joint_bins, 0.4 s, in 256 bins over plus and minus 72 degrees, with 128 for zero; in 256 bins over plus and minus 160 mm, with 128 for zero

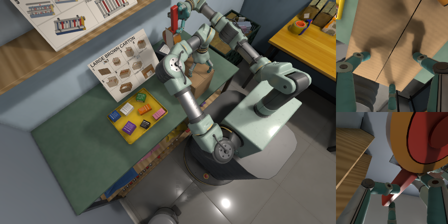R joints 92 17 -58 24 -63 121 -25, 620 -80 1237, -23 97 9, -97 -23 1, 81, tips 0 10 123, 37 38 147, -72 42 146. L joints 120 -2 -104 88 -87 93 26, 421 -99 1022, -1 0 -100, 87 -49 -1, 105, tips 0 60 146, 54 -30 146, -53 -30 146. Torso joints 306. Base. Camera 71 421 1782, 33 -24 -91, -68 -73 -5

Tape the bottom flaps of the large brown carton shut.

124 134 131 143 131 119 133 119 128 128 128 128 128 128 128 128 128 128 128 128 128 128 128 128 162 128 128 129 127 128 128 129 127 128 128 128 128 128
